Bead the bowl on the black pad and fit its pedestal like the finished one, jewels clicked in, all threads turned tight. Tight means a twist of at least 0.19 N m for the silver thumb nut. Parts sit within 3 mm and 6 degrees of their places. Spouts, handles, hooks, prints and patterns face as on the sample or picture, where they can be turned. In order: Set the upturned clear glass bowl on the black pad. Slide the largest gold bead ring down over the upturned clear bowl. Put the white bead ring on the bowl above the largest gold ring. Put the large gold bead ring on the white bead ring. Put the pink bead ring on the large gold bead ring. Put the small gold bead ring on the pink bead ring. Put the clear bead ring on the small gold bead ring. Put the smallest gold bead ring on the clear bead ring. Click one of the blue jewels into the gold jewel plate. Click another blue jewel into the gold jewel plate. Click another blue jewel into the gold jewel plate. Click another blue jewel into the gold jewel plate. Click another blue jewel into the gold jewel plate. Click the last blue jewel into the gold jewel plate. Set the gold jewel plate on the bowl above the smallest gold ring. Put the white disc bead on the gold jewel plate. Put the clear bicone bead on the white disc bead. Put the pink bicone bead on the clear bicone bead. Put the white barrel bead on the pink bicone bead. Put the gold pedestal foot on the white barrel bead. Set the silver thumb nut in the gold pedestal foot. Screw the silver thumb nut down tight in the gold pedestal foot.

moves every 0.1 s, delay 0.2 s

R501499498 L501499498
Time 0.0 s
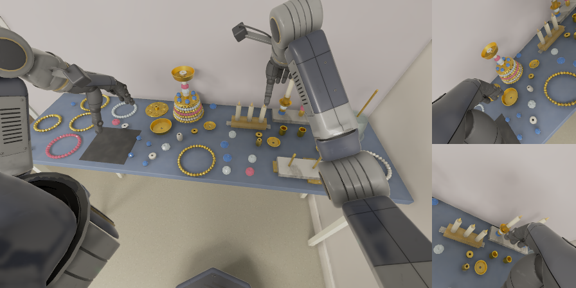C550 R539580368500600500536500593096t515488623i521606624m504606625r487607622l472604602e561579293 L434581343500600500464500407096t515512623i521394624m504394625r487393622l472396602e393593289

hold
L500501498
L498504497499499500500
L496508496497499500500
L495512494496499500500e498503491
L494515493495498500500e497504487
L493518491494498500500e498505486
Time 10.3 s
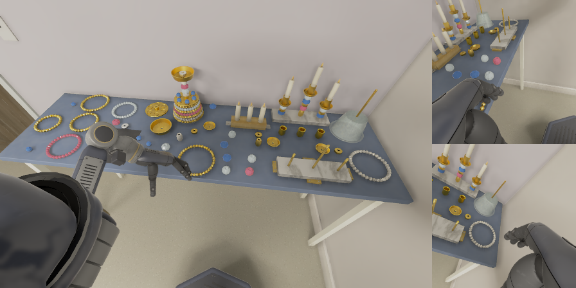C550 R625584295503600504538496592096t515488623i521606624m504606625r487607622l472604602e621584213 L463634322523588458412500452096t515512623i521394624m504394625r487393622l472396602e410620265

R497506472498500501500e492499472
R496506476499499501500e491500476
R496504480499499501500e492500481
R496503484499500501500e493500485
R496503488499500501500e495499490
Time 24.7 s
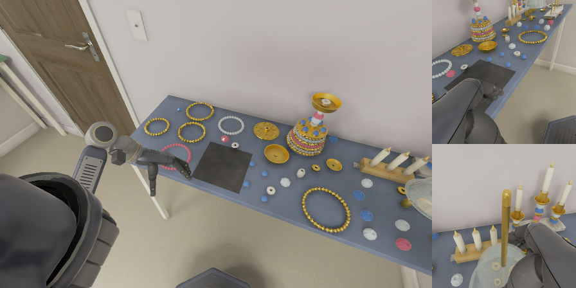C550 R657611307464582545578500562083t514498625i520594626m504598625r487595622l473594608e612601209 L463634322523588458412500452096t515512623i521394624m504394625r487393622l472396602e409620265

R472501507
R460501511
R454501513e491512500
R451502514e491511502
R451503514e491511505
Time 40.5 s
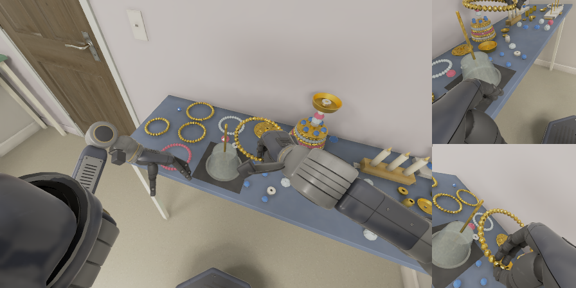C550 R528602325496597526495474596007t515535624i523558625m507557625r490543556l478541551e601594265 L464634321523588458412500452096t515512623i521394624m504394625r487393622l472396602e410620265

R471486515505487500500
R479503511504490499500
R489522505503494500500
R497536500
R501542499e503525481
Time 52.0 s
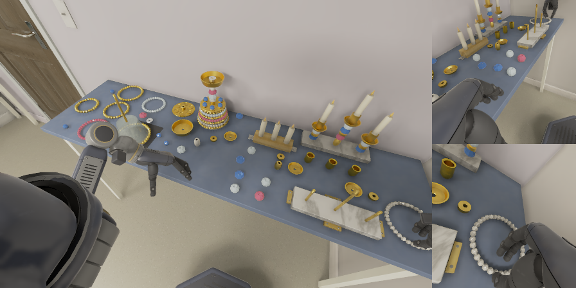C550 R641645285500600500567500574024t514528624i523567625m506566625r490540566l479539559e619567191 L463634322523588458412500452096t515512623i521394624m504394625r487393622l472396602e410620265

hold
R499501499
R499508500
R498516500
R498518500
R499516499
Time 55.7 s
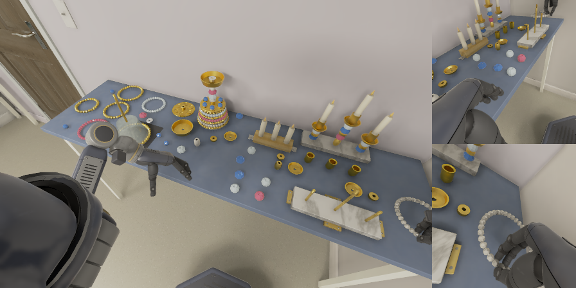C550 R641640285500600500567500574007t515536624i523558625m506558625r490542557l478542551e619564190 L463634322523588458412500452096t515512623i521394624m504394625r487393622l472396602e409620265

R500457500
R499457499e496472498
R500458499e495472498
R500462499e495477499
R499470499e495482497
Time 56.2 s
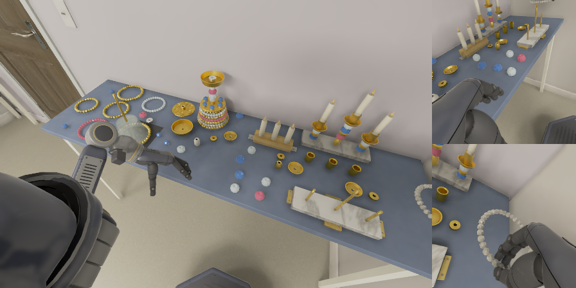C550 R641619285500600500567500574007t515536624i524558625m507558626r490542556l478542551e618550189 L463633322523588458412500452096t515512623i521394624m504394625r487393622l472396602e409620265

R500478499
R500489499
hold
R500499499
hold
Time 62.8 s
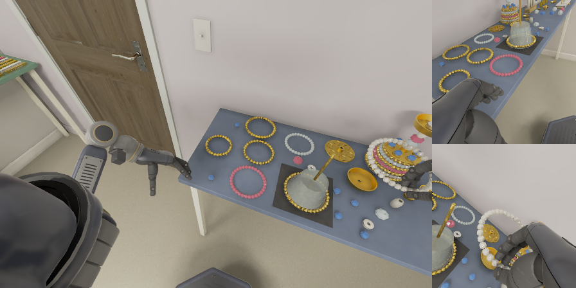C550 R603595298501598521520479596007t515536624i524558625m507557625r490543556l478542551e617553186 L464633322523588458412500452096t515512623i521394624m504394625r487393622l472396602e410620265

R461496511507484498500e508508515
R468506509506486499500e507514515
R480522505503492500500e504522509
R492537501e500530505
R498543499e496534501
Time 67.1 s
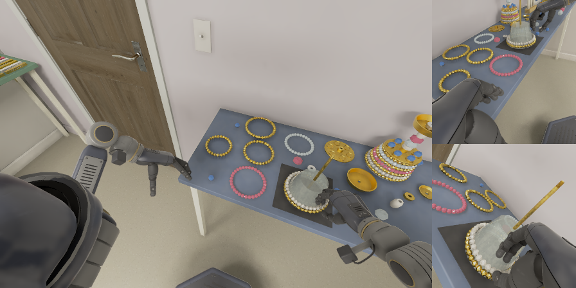C550 R580641305495594532486467593019t515530625i524564625m507564625r490541563l478540557e612591191 L464634322523588458412500452096t515512623i521394624m504394625r487393622l472396602e410620265

Rl501500501
Rr500499501
R499499499l501499501
hold
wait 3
Li501500500r500508501l500501501
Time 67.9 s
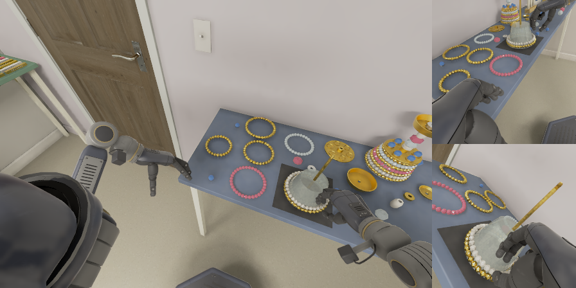C550 R579640305495594532486467593019t515530625i524564625m507564625r490540566l479539560e612590191 L464634322523588458412500452096t515512623i521394624m504394625r487393622l472396602e410620265

Li502500500m501500500r500538496l502520507
Li502500500m502500500r502563471l505552498
Lr502553450l507562471
Lr502526452l505541452
Lr501505473l502514462
Ll500500482
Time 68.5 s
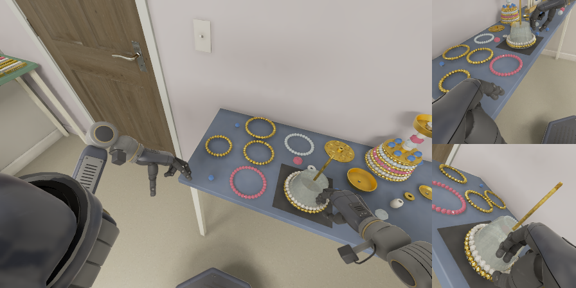C550 R579640305495594532486467593019t515530625i524564625m507564625r490540566l479539560e612591191 L464634322523588458412500452096t515512623i523394624m506394625r489455594l477448600e410620265

hold
R501495494 L505500504501500501500t500492501i501511501m500508500r500500498l501499498
R502487485 L515502514502499502500t500488501i501515501m500512500
R504477479 L524503524504498502500t500488501i500513500m500512500
R505468479 L531504530506498503500t500488500i500511500m500512500
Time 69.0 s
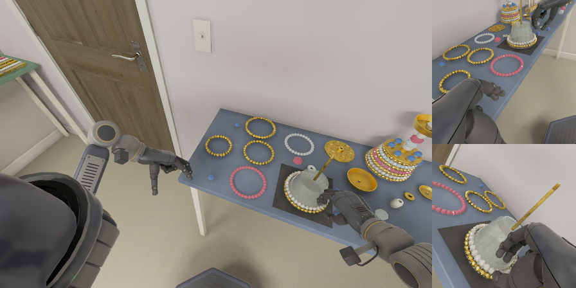C550 R580639303495594532486467593019t515530625i524564625m507564625r490540566l479539560e612589190 L465634323522588459412500452093t515508624i524401626m506398625r490460566l479461560e410620266

R509466482498503501500 L535504534506498504500t500487500i500512500m500512500e502492536
R515470487494509501500 L537505536506497504500t500487500i500513500m500512500e504489538
R521474490491513501500 L537505536507497504500t500488500i500512500m500512500e508490538
R525475491490514501500e504469500 L536505536507497504500t500489500i500512500m500512500e512490538
R527476491490515501500e504465503 L536505536507497503500t500490500i500510500m500512500e516489537
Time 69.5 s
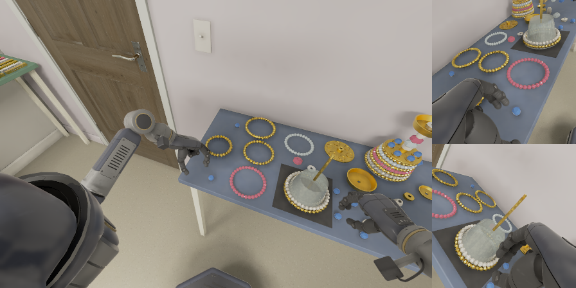C550 R586623294497596527495473596019t515530625i524564625m507564625r490540566l479539560e613571181 L484637342518593468414499448053t515488624i524422625m506418625r490460566l479461560e411617284

R527476491490515501500e503466504 L537505536507497503500t500491500i500505500m500507500e519487536
R527476492491515501500e501467505 L537504536507497504500t500497500i500503500m500505500e522486536
R527477492491515501500 L536504536507497504500t500497500m500504500e525485535
R523480492491513500500 L536505536507497504500i500502500m500502500e528485532
R517484494493510500500 L536505536507497503500t501489497i499506498m500505498r500499498l500500498e532484530
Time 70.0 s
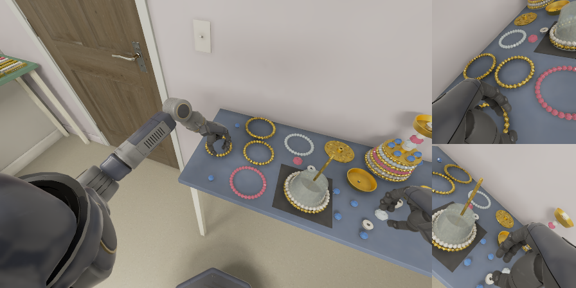C550 R601610288500600509524491597019t515530625i524564625m507564625r490540566l479539560e614552182 L504640362511597480417498445028t515476624i524433625m506431625r490460566l479461560e421610305

R511489496496506500500 L537505536507497503500t500497499i500501499m500502499r500499500l500500499e535483528
L536505536507497504500t500500501i500498500m501500500l500500501e539481526
L535504536507497504500r500500501l500500501
L535504536507497503500t500502501
L531504531506497503500
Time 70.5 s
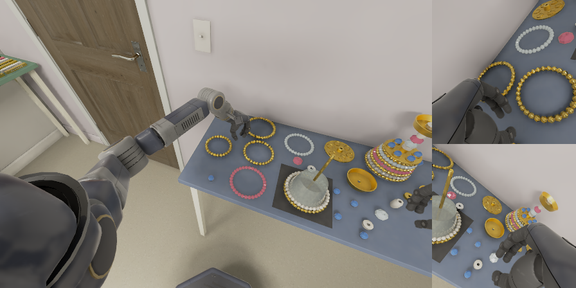C550 R608604286500600500536500593019t515530625i524564625m507564625r490540566l479539560e614543184 L525643383504600492420499440022t515472624i524435625m506435625r490459566l479461560e439600322

L523503524505498503500
L513501515504499502500
L504500506
hold
hold
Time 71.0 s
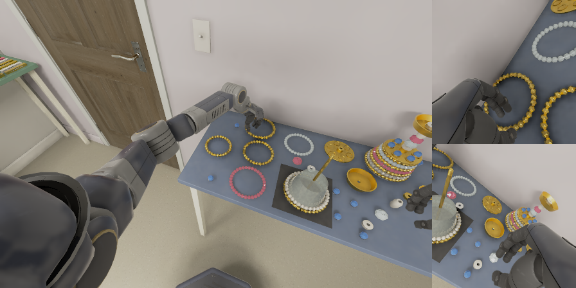C550 R608604286500600500536500593019t515530625i524564625m507564625r490540566l479539560e613543184 L538645396500600500422499438024t515473625i524434625m507434625r490460566l479461560e460591327

hold
hold
hold
L498499499
hold
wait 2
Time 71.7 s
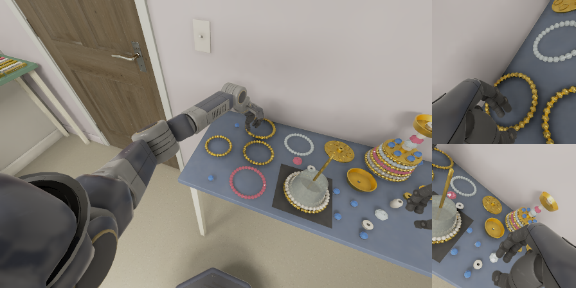C550 R608604286500600500536500593019t515530625i524564625m507564625r490540566l479539560e613543184 L538645397500600500422500438024t515473625i524434625m507434625r490460566l479461560e460591328

L499508498
L499517497
L499520498
L499517499
L499510499
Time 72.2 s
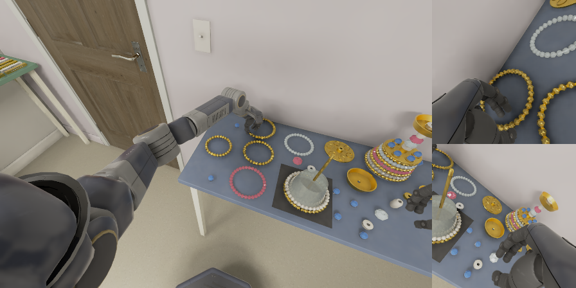C550 R608604286500600500536500593019t515530625i524564625m507564625r490540566l479539560e613543184 L537650396500600500422500438024t515473625i524434625m507434625r490460566l479461560e461593327

L499502499
hold
Lt500495500i500503501m500504501
Lt500494500i500504500m500504500
Lt500494500i500505500m500505500
Lt500494500i500506500m500506500
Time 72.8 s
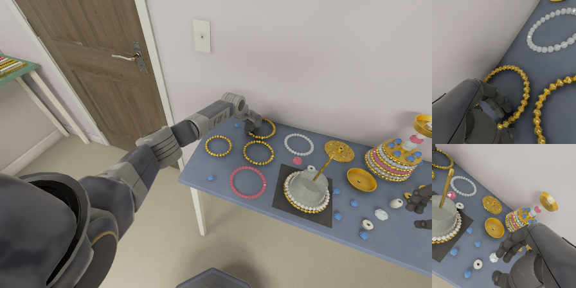C550 R608604286500600500536500593019t515530625i524564625m507564625r490540566l479539560e614543184 L538654396500600500422500438023t515473625i524434625m507435625r490460566l479461560e462594326

Lt500494500i500505500
Lt500494500i500505500m500505500
Lt500497499i500506499m500501499
Lt500496499i500502500m499502499
Lt501489497i499503499m499505498r500500499l500500499
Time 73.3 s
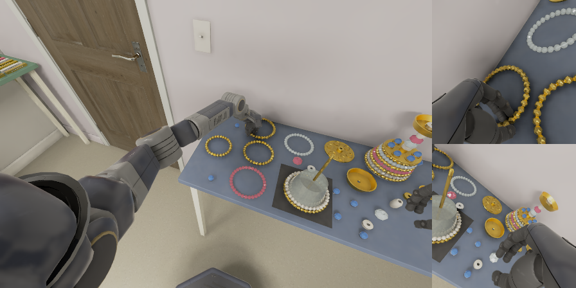C550 R608604286500600500536500593019t515530625i524564625m507564625r490540566l479539560e614543184 L538654396500600500422500438010t515467625i524442626m507442626r490460566l479461560e462594326

Lt502481494i498505498m499508497r500500497l501500497
L498500499t502477492i498508497m499510496
L499495499i498509496r500500497l501499497
L499489500m500510495r500500497l501500498
L499482500l500500498e495492504
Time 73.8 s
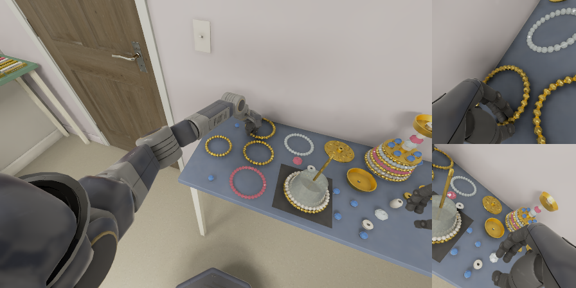C550 R608604286500600500536500593019t515530625i524564625m507564625r490540566l479539560e614543184 L537654396500600500422500438007t515465625i523443626m506443626r490460564l479461557e462594326

L499478499r500500497l500500498
L498479499
L499483499r500499497l500499498
L499491499
hold
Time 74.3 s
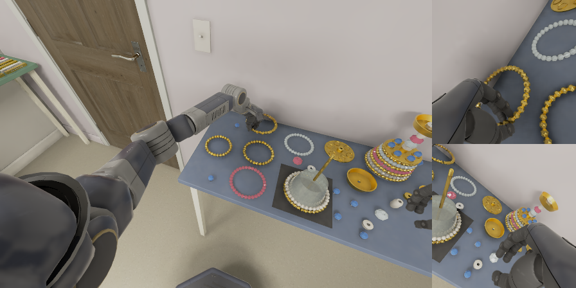C550 R608604286500600500536500593019t515530625i524564625m507564625r490540566l479539560e613543184 L537645396500600500422500438007t515465625i523443625m507443626r490460560l479460554e459591328

Li499509497r500499498l500499498
L499499499
L499497497
L502489489500505498500r499499499
L505481479500510497500
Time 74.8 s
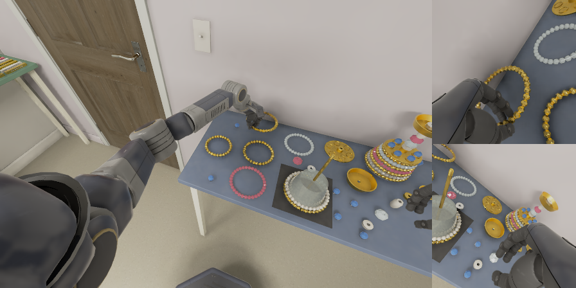C550 R608604286500600500536500593019t515530625i524564625m507564625r490540566l479539560e613543184 L537643396500600500422500438007t515465625i524443625m507442626r490458557l478459551e459590328

L508473471501514497500
L510467465501516496500e487499501
L511465463501517495500e489498501
L511465463501518495500e493497501
L511466462500519496500
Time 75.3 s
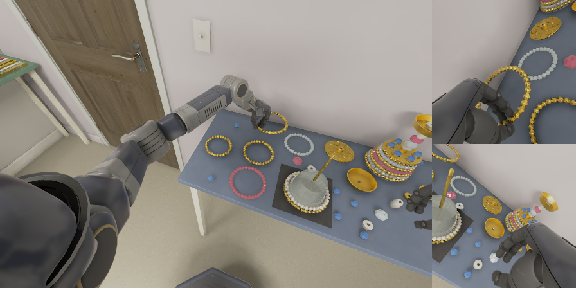C550 R608604286500600500536500593019t515530625i524564625m507564625r490540566l479539560e613543184 L542631384505600501411505454007t515465625i524443625m507442626r490458556l478458551e453591328

L511466462500519496500
L512467461500518495500
L512468461501518495500
L512469460501518496500
L513469460500518496500e509491504
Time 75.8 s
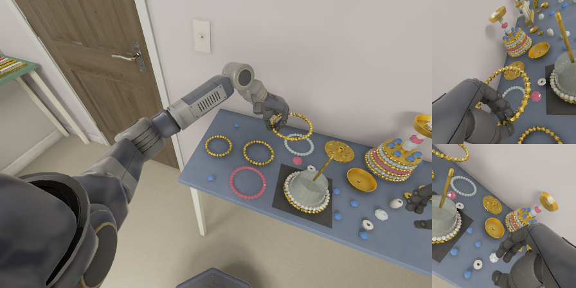C550 R608604286500600500536500593019t515530625i524564625m507564625r490540566l479539560e614543184 L548613363514599499402513488007t515465625i524443625m507442626r490458556l478458551e451590328

L513470459500518495500e510491504
L512472460501518495500
L511481463500517496500
L509493469500514497500
L505515481500508498500
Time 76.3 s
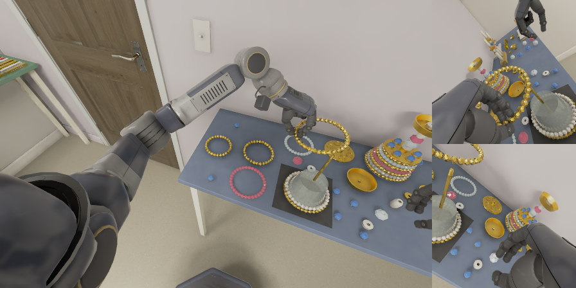C550 R608604286500600500536500593019t515530625i524564625m507564625r490540566l479539560e613543184 L556596341521598496405521523007t515465625i524443625m507442626r490458556l478458551e456586330

L501535493
L499543499e493523489
L498544500e493521489
L498544500e494522488
L499542499e496520488
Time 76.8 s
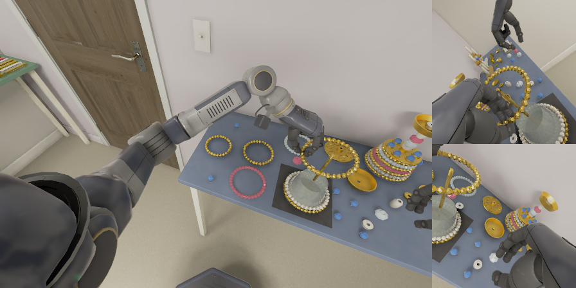C550 R608604286500600500536500593019t515530625i524564625m507564625r490540566l479539560e613543184 L559607332523597493410524535007t515465625i524443625m507442626r490458556l478458551e457594327

L499535499
L498527500
L498514500
L499503499
L499499499
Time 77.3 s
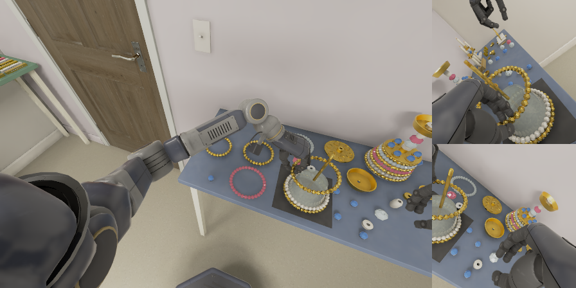C550 R608604286500600500536500593019t515530625i524564625m507564625r490540566l479539560e613543184 L559628332523597493410524535007t515465625i524443625m507442626r490458556l478458551e455604321

hold
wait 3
L499498500
Lt503480493m498511495r500499500
hold
hold
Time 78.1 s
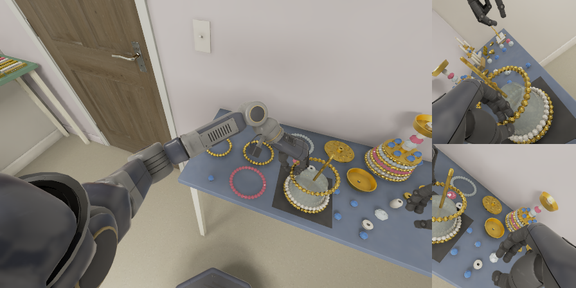C550 R608604286500600500536500593019t515530625i524564625m507564625r490540566l479539560e613543184 L559629332523597493410524535007t515465625i524443625m507442626r490458556l478458551e455604320

L498503500500500499500
L497507501499500498500
L497510500
L498511499
L499512499
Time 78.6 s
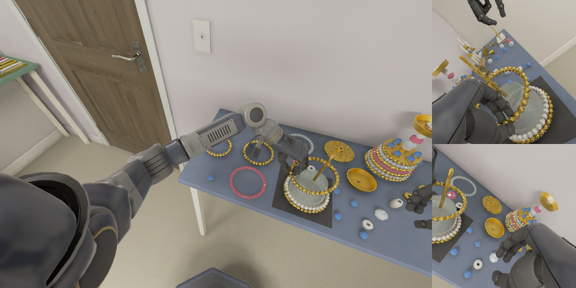C550 R608604286500600500536500593019t515530625i524564625m507564625r490540566l479539560e613543184 L559631332524597492410525535007t515465625i524443625m506443626r490457556l478458551e455605320

L499511500t501485495i499507497m500508496
Lt500495499i500503499m500503499
Lt500501500i500499500m500499500
Lt500502500i500498500m500498500
L498499499t500503500i500496500m500497500
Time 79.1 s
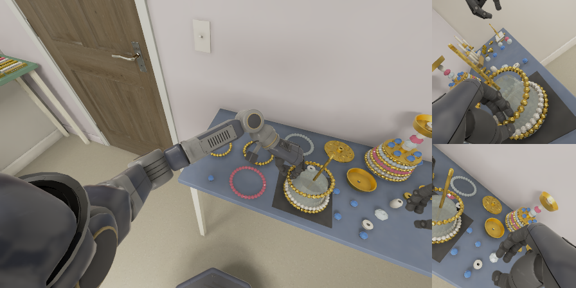C550 R608604286500600500536500593019t515530625i524564625m507564625r490540566l479539560e613543184 L559636332524597492410526535007t515465625i524443625m506443626r490457556l478458551e455608318

Lt500504500i500496500m500496500
Li500495500m500495499r500502503l500500503
Lt500502499r500503504l500501503
Lr500502506l501502506
hold
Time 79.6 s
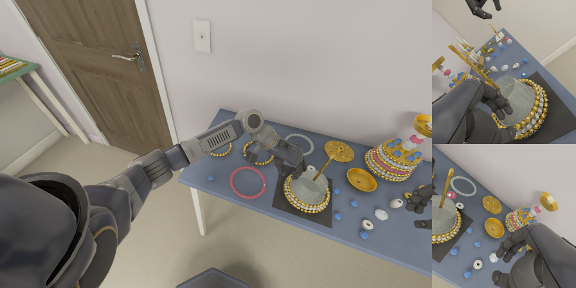C550 R608604286500600500536500593019t515530625i524564625m507564625r490540566l479539560e614543184 L559636332525597492410526535017t515470625i524438625m506437626r490457557l478459552e455608318

Ll500500503
Lm501500501r500500502l500500502
L499498500r500500502
Lr500500502
L499498499r500500502l501500501
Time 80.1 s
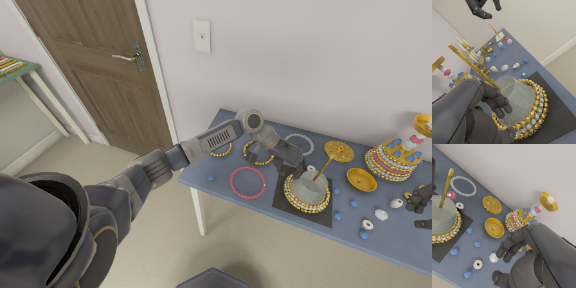C550 R608604286500600500536500593019t515530625i524564625m507564625r490540566l479539560e614543184 L559636332525597492410526535019t515471624i524436625m506436625r490460563l478460558e455608318

L498498499
L498498499
hold
L499499500
hold
hold
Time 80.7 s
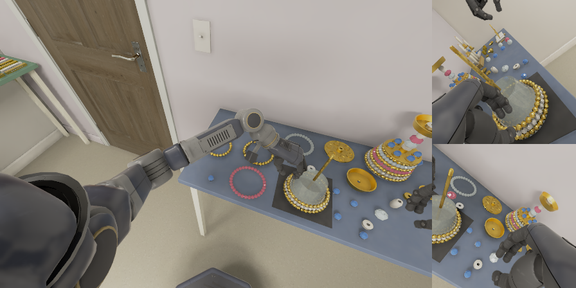C550 R608604286500600500536500593019t515530625i524564625m507564625r490540566l479539560e614543184 L559636332525597492410526535019t515471624i524436625m507436626r490460566l479460559e455607318

L491492502
L483484505
L480476506e487491507
L479474506t500502500i500498500m499498499
L472485504501497503500
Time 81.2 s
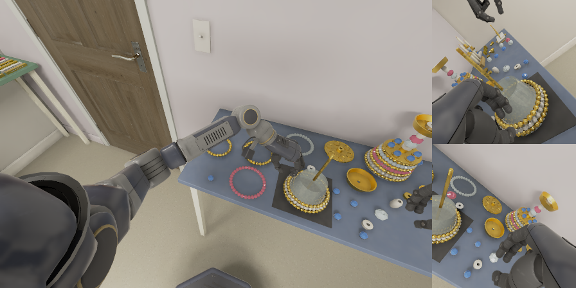C550 R608604286500600500536500593019t515530625i524564625m507564625r490540566l479539560e613543184 L555632334525597492410526535019t515471624i524436625m507436626r490460566l479460559e452607318

L464501502501493506500m500498500
L461514500501490507500
L461522499501490508500
L461524499501490508500e473511482
L461524500501490508500
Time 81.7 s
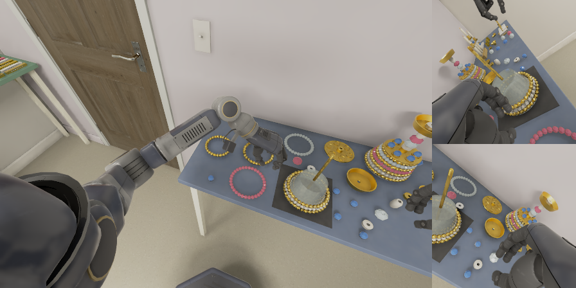C550 R608604286500600500536500593019t515530625i524564625m507564625r490540566l479539560e613543184 L539628336518598496405519526023t515472624i524434625m506434625r490460566l479460559e440608316

L463523500501490508500
L466522499501490508500
L472517499500492506500
L480512499500495504500
L489506500
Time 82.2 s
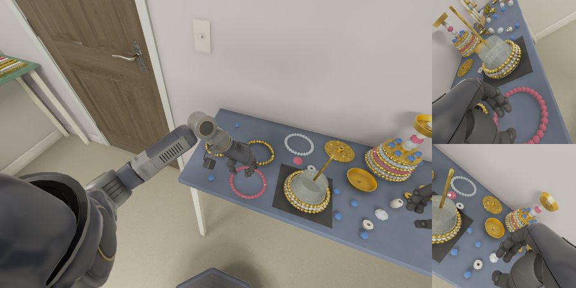C550 R608604286500600500536500593019t515530625i524564625m507564625r490540566l479539560e614543184 L518642336504600500400504507024t515472624i524434625m507434625r490460566l479460559e427615304

hold
L500500500500500501500
hold
L499499499
L499500499
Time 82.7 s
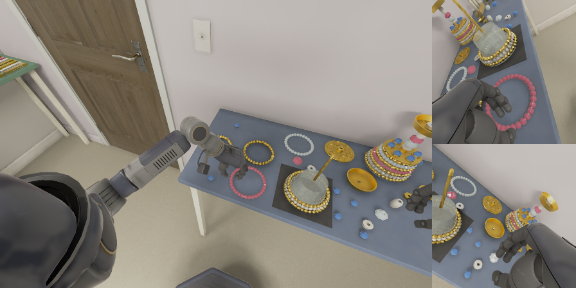C550 R608604286500600500536500593019t515530625i524564625m507564625r490540566l479539560e614543184 L512645337500600500400500502024t515472624i524434625m507434625r490460566l479460559e425616300

L500508499
L500517498
L500519498e500505493
L500517499e500503495
L499510500
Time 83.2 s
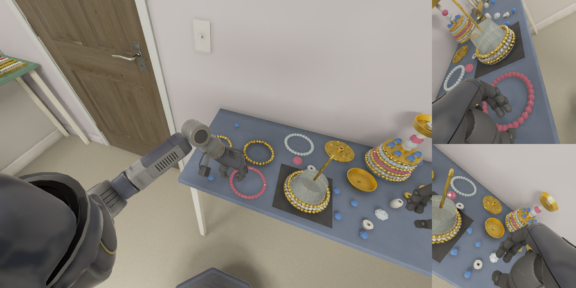C550 R608604286500600500536500593019t515530625i524564625m507564625r490540566l479539560e614543184 L513649336500600500400500502024t515472624i524434625m507434625r490460566l479460559e425618298

hold
hold
Lt500496500i500504500m500504500
Lt500495500i500505500m500505500
Li500505500m500505500
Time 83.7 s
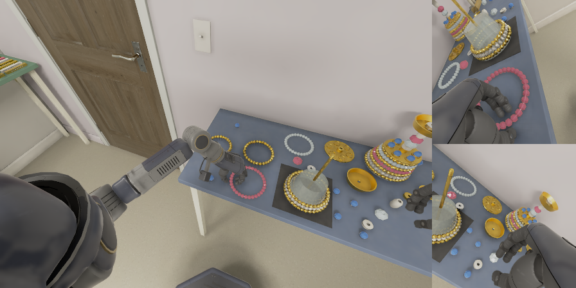C550 R608604286500600500536500593019t515530625i524564625m507564625r490540566l479539560e614543184 L513654336500600500400500502023t515472624i524434625m507434625r490460566l479460559e425619297

Lt500496500i500505500m500505500
Lt500496500i500505500m500505500
L499500499t500496500i500506500m500505500
Lt500501500i499506500m500501500
Lt500496499i499502499m499502499
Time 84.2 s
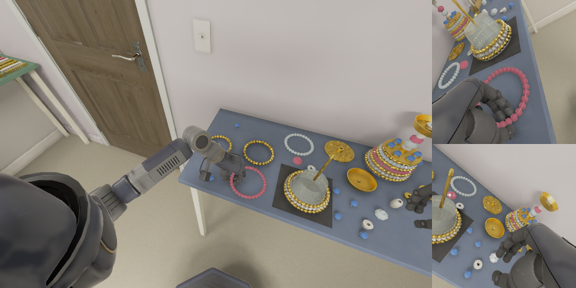C550 R608604286500600500536500593019t515530625i524564625m507564625r490540566l479539560e614543184 L513654336500600500400500502010t515467624i524441626m507441626r490460566l479460559e425619297

Lt501488496i498504498m499505497r500500498l500500498
Lt502480493i498506497m499508496r500500497
L499499499t503481493i499508497m500508496l501500497
L499494499i499509497m500509496r500500497
L499488500t502482494r500500497l501500498
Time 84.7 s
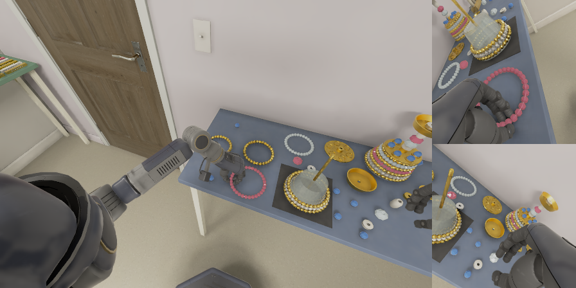C550 R608604286500600500536500593019t515530625i524564625m507564625r490540566l479539560e614543184 L513654336500600500400500502007t515465624i523443626m506443625r490460563l479460558e425619297

L500483500l500500498
L500480499r500500497l500500498
L499480499
L499483499r500499497l500499498
L500490499
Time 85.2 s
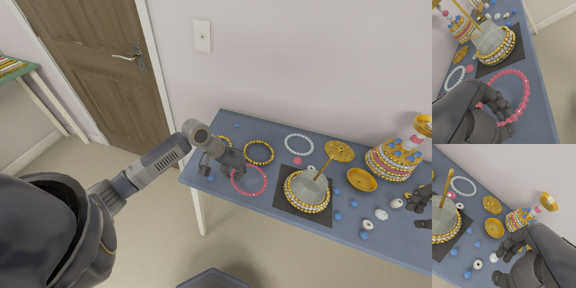C550 R608604286500600500536500593019t515530625i524564625m507564625r490540566l479539560e614543184 L513646336500600500400500502007t515465624i524443626m507442625r490460560l479460554e425617300

hold
Lr500499499l500499498
hold
hold
Lr499499499
hold
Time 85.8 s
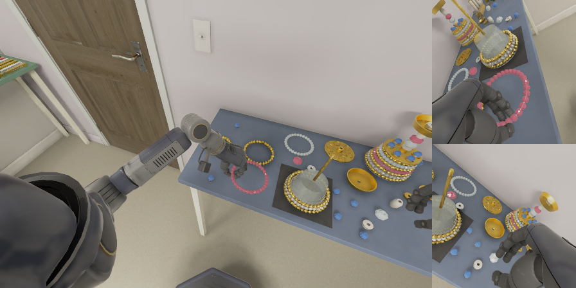C550 R608604286500600500536500593019t515530625i524564625m507564625r490540566l479539560e614543184 L513643336500600500400500502007t515465624i524443626m507442625r490458556l478458551e425615302

L499500499
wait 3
L507488498500501499500
L515475497500502499500
L521465496500503499500e511482528
L525459496500503498500e515477531
L526456495500503498500e519476531
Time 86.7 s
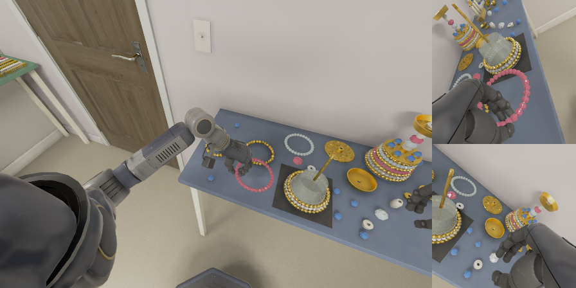C550 R608604286500600500536500593019t515530625i524564625m507564625r490540566l479539560e614543184 L517635335500600500400501504007t515465624i524443626m507442625r489458556l478458551e427613305

L526455495500503498500e522475529
L527455495500503498500e525473527
L527456495500504498500e527472524
L527457495500504498500e528471521
L528458495500503498500e529471518
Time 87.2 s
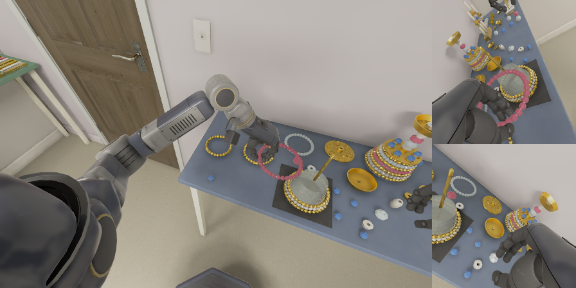C550 R608604286500600500536500593019t515530625i524564625m507564625r490540566l479539560e614543184 L533611333503600500401503511007t515465624i524443626m507442625r489458556l478458551e438599322

L532462494500503497500e533471515
L536469493500504498500
L538488493500503498500
L535509493500502498500
L520527496
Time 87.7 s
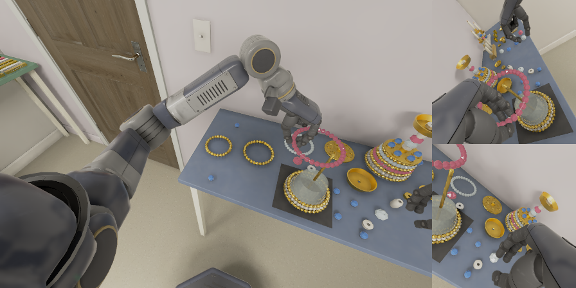C550 R608604286500600500536500593019t515530625i524564625m507564625r490540566l479539560e614543184 L551591330506600499402506518007t515465624i524443626m507442625r489458556l478458551e456583331

L506538498500501499500
L499543500e491524491
L497543500e490523491
L498543499e492523489
L499541499e494521489
